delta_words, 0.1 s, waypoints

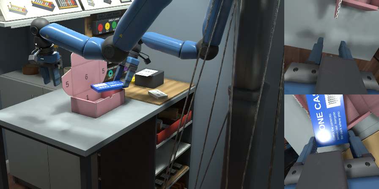R -87 521 1640, -34 91 -22, -54 0 84, 77. L -355 456 1426, 9 99 13, 87 -2 -50, 41. Base. Camera 627, 1 33 94, 100 -2 0

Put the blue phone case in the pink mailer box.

R left 14 near 3 ccw 5 close 2 L right 0 tipaway 0 B501500500
